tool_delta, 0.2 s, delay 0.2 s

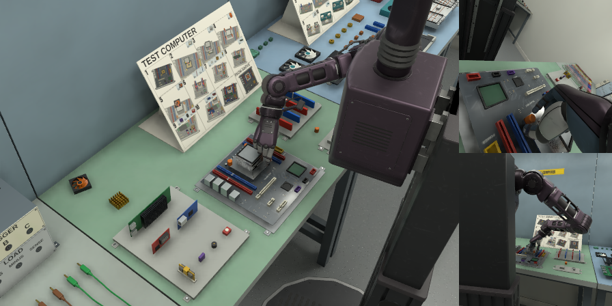R 118 1002 958, 0 100 0, -24 0 -97, 13, tips 13 22 104, 12 58 105, 5 36 55, -8 34 49, -18 33 44. Base. Camera 1043, 0 72 70, 100 0 0

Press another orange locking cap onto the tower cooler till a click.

R500500492500500500498t500501500i501500500m500500507r500501506l500500503 B500500500
